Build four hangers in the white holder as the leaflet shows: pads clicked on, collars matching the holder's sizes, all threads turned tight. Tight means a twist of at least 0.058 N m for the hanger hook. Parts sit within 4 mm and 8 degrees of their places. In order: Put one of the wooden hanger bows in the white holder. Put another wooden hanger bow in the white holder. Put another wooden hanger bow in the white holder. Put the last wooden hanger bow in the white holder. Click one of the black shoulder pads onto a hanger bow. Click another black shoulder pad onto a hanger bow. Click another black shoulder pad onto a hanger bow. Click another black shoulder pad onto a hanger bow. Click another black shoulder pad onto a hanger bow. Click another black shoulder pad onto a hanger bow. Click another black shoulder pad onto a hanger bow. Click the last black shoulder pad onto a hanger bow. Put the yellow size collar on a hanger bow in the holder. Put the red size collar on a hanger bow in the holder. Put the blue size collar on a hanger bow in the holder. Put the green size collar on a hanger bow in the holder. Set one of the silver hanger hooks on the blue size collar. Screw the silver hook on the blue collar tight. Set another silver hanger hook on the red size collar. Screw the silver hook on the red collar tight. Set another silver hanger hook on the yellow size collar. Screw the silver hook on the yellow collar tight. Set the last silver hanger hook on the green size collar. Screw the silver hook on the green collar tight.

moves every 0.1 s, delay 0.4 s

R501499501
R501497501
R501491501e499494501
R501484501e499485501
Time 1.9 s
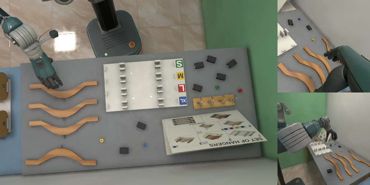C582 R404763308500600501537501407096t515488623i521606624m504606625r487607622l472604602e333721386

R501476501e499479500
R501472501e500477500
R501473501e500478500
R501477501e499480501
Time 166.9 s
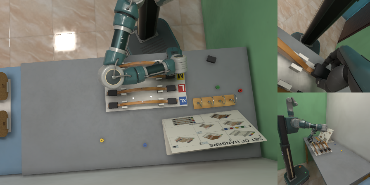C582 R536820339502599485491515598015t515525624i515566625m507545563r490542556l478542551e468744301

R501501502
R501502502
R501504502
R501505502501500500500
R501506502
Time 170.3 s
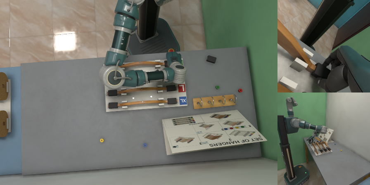C582 R536827338500600501491499600014t515526624i515566625m507545562r490543556l478542551e468749302

R500498502500507500500
R500499502500498500500
R501499502500495500500
hold
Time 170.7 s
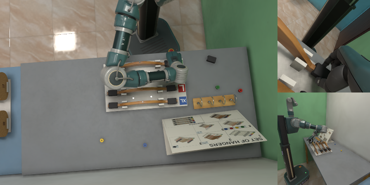C582 R536826338500600501488499599014t516526624i515566625m507545562r490543556l478542551e469748302

hold
R500503502t503534487i506467486
R500506502t501512497i502488497
R500505502t500499500i500501500
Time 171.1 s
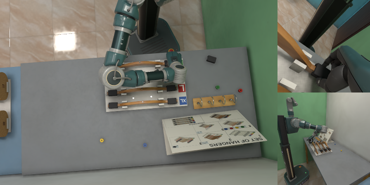C582 R536825338500600501491499600014t515526624i515566625m507545562r490543556l478542551e468748302

Rt500499500i500502500
Rt500499500i500502500
Rt500499500i500502500
R501496501t500495499i500505500m500500502r500499501l500499501
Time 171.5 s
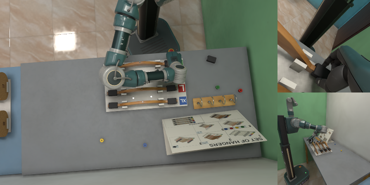C582 R536827338500600502491498600015t515525624i515566625m507545562r490543556l478542551e468749302

R501490501t500491499i500509500m500499506r500500503
R503482501t500493500i500507500m500498507r500499504l501498505
R506476502500501500500t500497500m500499507r500497504l501499503
R518477503500504500500t500501500i500502500m500500506r500498506l501499506e511490495
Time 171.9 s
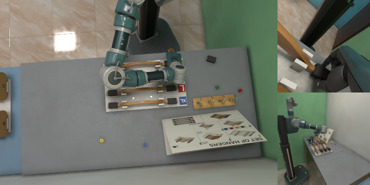C582 R536827338500600502491498600020t515522624i515569625m507545562r490543556l478542551e468749303

R532483503500506500500t500502500e523494493
R545491503500508501500r500500504l500499504e535500492
R554497504499510500500m500500501l500500502e542505494
R557500504499511500500e543506496
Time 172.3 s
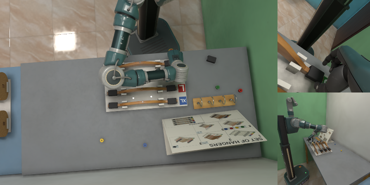C582 R538819338500600502492498600030t515515624i515576625m507543570r490541561l478540555e468747302

R557501505499511500500r500500501e544507499
R557501504499511500500e544505501
R557501504499510499500e544505504
R556501504499510499500e542504506
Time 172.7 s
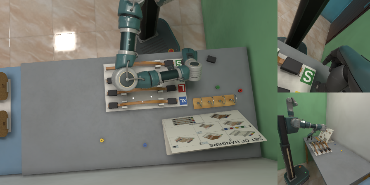C582 R557816340500600501504499600029t515516624i515577625m507543574r490540565l478539559e481746299

R552504504500510499500e541508509
R541509503499508499500e532508509
R527514502499505499500
R513514502499503500500
